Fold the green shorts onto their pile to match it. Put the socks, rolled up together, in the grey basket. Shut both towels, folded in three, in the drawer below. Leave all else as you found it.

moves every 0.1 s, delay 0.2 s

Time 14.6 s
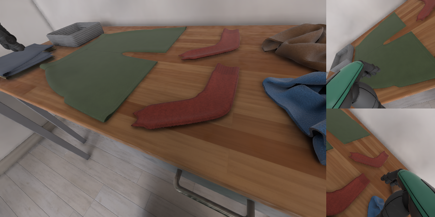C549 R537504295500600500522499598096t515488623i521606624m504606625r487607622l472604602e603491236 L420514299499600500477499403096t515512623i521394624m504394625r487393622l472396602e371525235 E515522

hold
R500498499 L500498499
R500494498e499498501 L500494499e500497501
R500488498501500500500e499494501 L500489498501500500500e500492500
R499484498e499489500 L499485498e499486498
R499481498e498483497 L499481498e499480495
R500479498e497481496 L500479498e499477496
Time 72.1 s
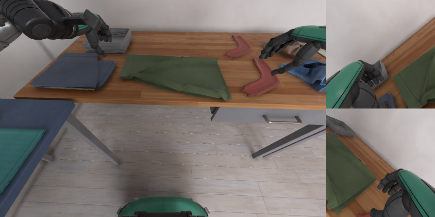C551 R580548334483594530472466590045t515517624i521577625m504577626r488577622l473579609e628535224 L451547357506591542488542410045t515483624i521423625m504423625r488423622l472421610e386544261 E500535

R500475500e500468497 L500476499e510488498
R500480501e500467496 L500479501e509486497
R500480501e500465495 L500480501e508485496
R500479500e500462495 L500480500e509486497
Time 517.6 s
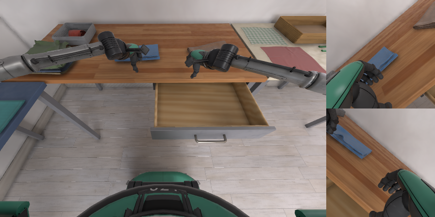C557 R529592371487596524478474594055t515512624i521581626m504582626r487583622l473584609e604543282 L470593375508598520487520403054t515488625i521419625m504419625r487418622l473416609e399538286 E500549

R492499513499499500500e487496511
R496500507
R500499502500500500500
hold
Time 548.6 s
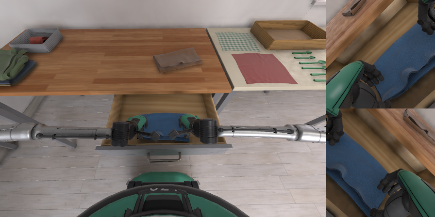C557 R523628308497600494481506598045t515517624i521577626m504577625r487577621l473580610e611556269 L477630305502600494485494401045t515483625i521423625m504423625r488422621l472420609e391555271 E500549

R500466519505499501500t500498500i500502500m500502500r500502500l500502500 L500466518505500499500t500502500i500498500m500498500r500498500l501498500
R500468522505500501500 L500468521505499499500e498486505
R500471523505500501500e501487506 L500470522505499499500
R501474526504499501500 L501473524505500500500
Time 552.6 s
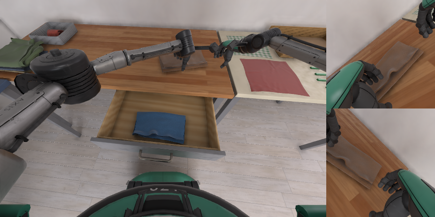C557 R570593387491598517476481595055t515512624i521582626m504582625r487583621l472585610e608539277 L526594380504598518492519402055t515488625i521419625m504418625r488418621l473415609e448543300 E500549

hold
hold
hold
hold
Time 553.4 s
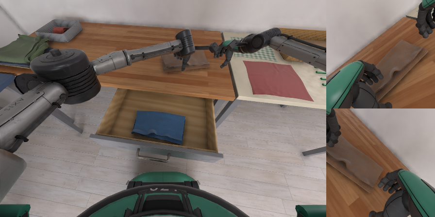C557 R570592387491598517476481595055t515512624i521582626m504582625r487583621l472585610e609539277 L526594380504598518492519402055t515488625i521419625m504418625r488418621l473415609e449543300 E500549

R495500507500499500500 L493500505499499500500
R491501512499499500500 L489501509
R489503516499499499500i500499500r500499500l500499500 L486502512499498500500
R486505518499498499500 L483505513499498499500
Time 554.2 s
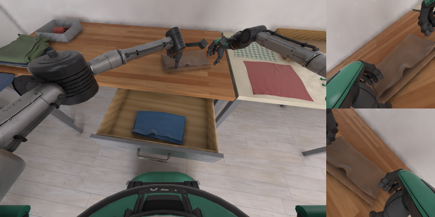C557 R562596398492599514471485595054t515512625i521581626m504582625r487582621l473584610e597542288 L516597388504599515496515401055t515488625i521419625m504418625r488418621l473416609e448544300 E500549

R489513511500499499500 L489513509499499500500
R491514508 L492514507
R493514506 L494514506
R496512504 L496513504
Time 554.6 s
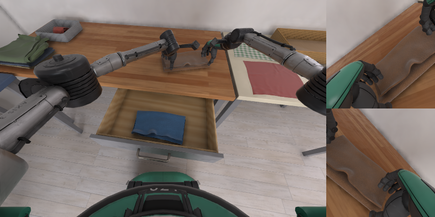C557 R558600402493599512469486594054t515513625i521581626m504581625r487582621l473584610e590544292 L512602391504599514498514401055t515488625i521419625m504418625r488418621l473416609e449546300 E500549

R497510502 L497509502
R498505501 L498504501
L500501500
hold
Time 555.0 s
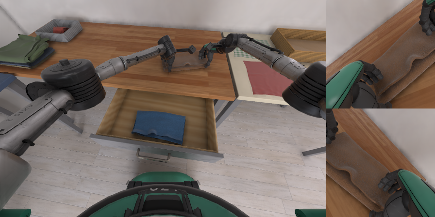C557 R556605404493599512469486594054t515513625i521581626m504581625r487582621l473584610e584546294 L510607393504599514498514401055t515488625i521419625m504418625r488418621l473416609e451548299 E500549

hold
hold
R501502499500499500500 L500502500500499500500
R501504499 L500504501
R501505500 L500505502
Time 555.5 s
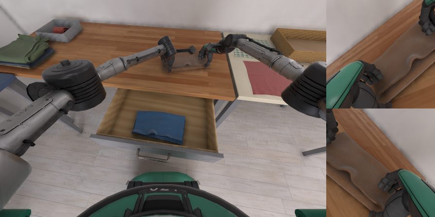C557 R556606404493599513469486594054t515513625i521581626m504581625r487582621l473584610e584547294 L510608393504599514499514401055t515488625i521419625m504418625r488418621l473416609e451549299 E500549

R501505500500500501500 L500505502
L500503501
hold
hold
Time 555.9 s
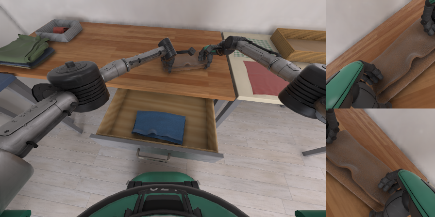C557 R557608404492599512469486594054t515513625i521581626m504581625r487582621l473584610e583548294 L510610394504599514499514401055t515488625i521419625m504418625r488418621l473416609e453549299 E500549

hold
L500500500
R499501500 L500501500
R499502500 L500502500
R500503500 L500503500
R500503500 L500503500
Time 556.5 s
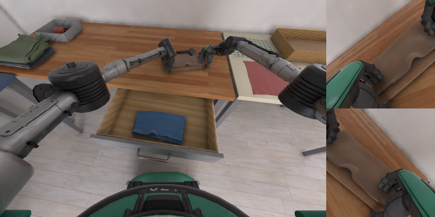C557 R556608404492599512469486594054t515513625i521581626m504581625r487582621l473584610e583548294 L510610394504599514499514401055t515488625i521419625m504418625r488418621l473416609e454549298 E500549

R500503500 L500503500
R500503500 L500502500
L500503501
R500502500 L500503501
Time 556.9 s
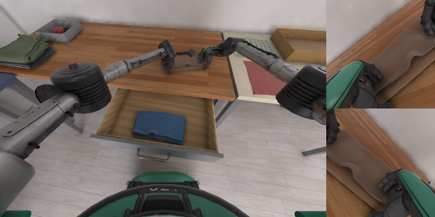C557 R556609404492599513469485594053t515513625i521581626m504581625r487582621l473584610e582549294 L510611394504599514499514401055t515488625i521419625m504418625r488418621l473416609e454550298 E500549

R500503500 Li499499500
hold
Rm501501501
R500504500
hold
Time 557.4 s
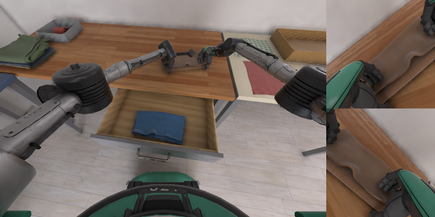C557 R556609404492599513469485594053t515513624i521581626m504581626r487582621l473584610e582549295 L510612395504599514499514401055t515488624i521418625m504418625r488418621l473416609e455550299 E500549

L500504501
Lm501500501
R499503501m500501500
L500503501t501499500i501500500
Ri499499500
hold
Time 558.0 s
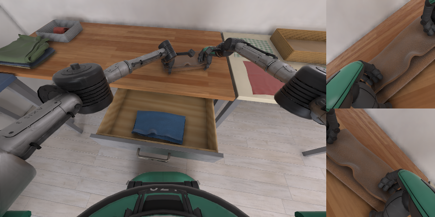C557 R556609404492599513469485594054t515512624i521581626m504581625r487582621l473584610e582549295 L510612395504599514499514401055t515488624i521418625m505418626r488418621l473416609e456550299 E500549

R500503500
hold
Lm500499500
Rt500502500i500498500m500498500r500498500l500499500 Lt500497500i500502500m499502500r500502500l500502500
Rt500505500m500499500r500494500l500494500 Lt500495500m499502499r500506500l500506500
R500504501t501510499i500495499m500497499 Lt501489499i499505500m500503499r500506500
Rt501518497i500491499m500495499r500495500l500495500 L500503500t501481497i499510499m500506499r500505500l500504500
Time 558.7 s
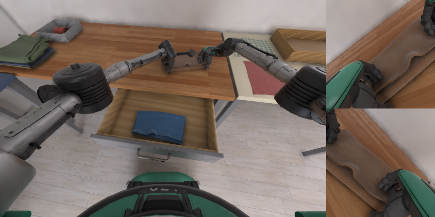C557 R556609404492599513469485594052t515513624i520580626m504580625r487580621l473582610e582549295 L510612395504599514499514401053t515488624i521419625m504419626r488420621l473419609e456550298 E500549

Rt501518497i500489499m500494499r500496500l500497500 L500503500501500500500t501481497i500511499m500507499r500504500l500503500
R500503499501500500500t501515497i500490499m500493500r500495500l500496500 Lt501485497i500511498m500508499r500505500l500504500
Rt501510498i500491499m500493500r500494500l500495500 L500502499501500500500t500492499i500509499m500507500r500506500l500506500
R501504498501500500500t500504499i500493499m500494500r500494500l500494500 L499503499501500500500t499498500i500506499m500506500r500506500l500506500
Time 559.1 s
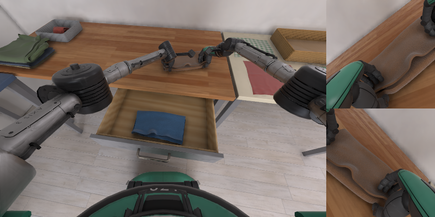C557 R556610405491599514469484594027t516532622i520572625m504575624r487574621l473576610e582549294 L511612395504599515499515401026t517468622i521428625m504425624r488426621l473424609e455550298 E500549

Rt499500501m500496500r500494500l500494500 L499504500502500500500t499501501i500504500r500505500l500506500
R501504499501500501500t499497501i500496500m500497500r500495500 Lt499503501m500504500r500504500l500505500
Rt499498501m500497500r500496500l500497500 L499504500501499500500t499502501r500503500
R501504499501500501500i500497500r500497500l500498500 L499504499501499501500i500503500r500503500l500502500
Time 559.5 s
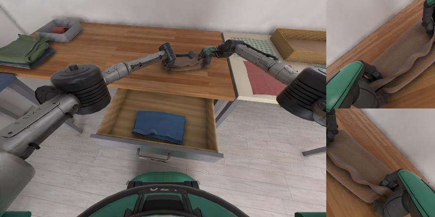C557 R556610405491598516469482593020t516534622i521568624m504570624r487568622l472569610e584550294 L511612395504598518499518402022t517468622i521432625m504429625r488433621l472431609e454551298 E500549

R501504499501500500500t500501500i500496499m500497500r500497500l500498500 L499504499502500501500t499498500i500503500m500504500l500502500
R501504499502500500500t500505499i500494499m500497500 L499504499502500500500t500492498i500506499m500505499
R501505499502500501500t501508498i500493499m500496500r500497500l500498500 L499505500502500500500t500489497i500508498m500506499r500501500
R501505498502500501500t501515496i500490498m500494499 L499505499502500500500t500485495i500511497m500507498r500502500l500502500
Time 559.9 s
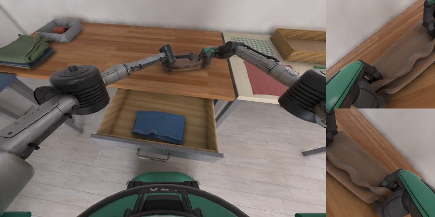C557 R556610405490598519469478593018t516534622i521566624m504567624r487565622l472566610e585550293 L511612395504598521499522402021t517468623i521433625m504431625r488436621l472434609e452551298 E500549

R501504498502500501500t501517494i500488497m500493498r500497500l500498500 L499504499503500500500t500483494i499512497m500508498
R501505498502501501500t501515494i500488496m500493498r500497500l500497500 L499504499503499500500t501482493i499513497m500508498r500502500
R501505499503501501500t501515494i499487496m500493498r500496500 L499505499503499500500t501482492i499514496m501508498r500502500l500502500
R501505499504500501500t501516493l500498500 L499506500504500500500t501481492i500515496m501508498r500502500l500502500
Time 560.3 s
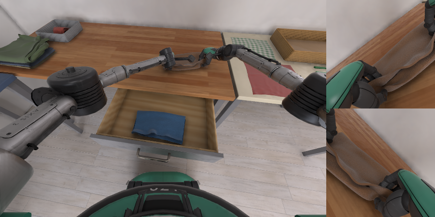C557 R556610405488596524470474592009t516540621i521563624m504564624r487563622l472564610e588551291 L511612395504596526500526404009t517460621i521436624m504436624r488438621l472436609e451552298 E500549

R501505499504500502500t502518492i499486496m501492498l500498500 L499505500505500500500t501480491i500515495m501509497r500502500l500502500
Rt502521491i500484495m501491498r501497499 Lt501479490i500516495m500509497r500503500l500502500
Rt503521490r501496499l500498500 L499506500t501479490i499517495m500509497l500502500
R501505500500500500500t503522490i499483494m500491497 L499505500500500501500t501478490l500502500
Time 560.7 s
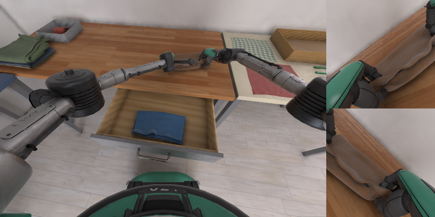C557 R556610405486595529471468590007t516541621i521562625m504563625r487562622l472561610e590553290 L511612395504594532500533405007t518459621i521437624m504437625r488440621l472438609e449554298 E500549

Rt502523489i499482494m500490497r500495499l500498500 Li499517494m500510496r500502500l500502500
L499506501t501477489i499518494r500503500l500502500
Rm500490496l500498500 Lm501511497
R501505500t502524488i498482493m500490496r500496499
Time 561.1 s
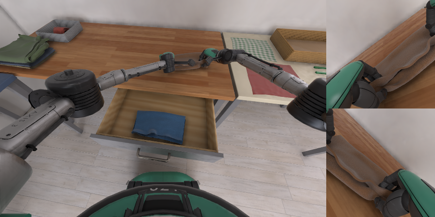C557 R556610405486594530470467590006t516541622i522562625m504562625r487560622l472560610e590553290 L511612395504594533500533406007t517459622i521438625m504438625r487441622l472440609e449554298 E500549

L498505500t502476488i500518493l500501500
Rm501490496 Li500519493r500502500l500502500
Rl500499500 Lm500511495
hold
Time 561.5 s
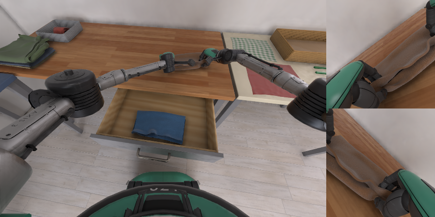C557 R556610405486594530470467590006t516541622i521561625m504562625r487559622l472558610e590553289 L511612395504594533500533406006t518460622i521438625m505439626r487444622l472443609e449554298 E500549

Ri499481493r501496499 Lt501475488
hold
R501503500r501494498 L499504500r500502499
R501501499t503525488m500490496 L499502500
R501498499 L499499500i499520493
R502495499 L499495499m501511496
R502491498499501500500m501490496r500495498l500499500 L500491497498500500500
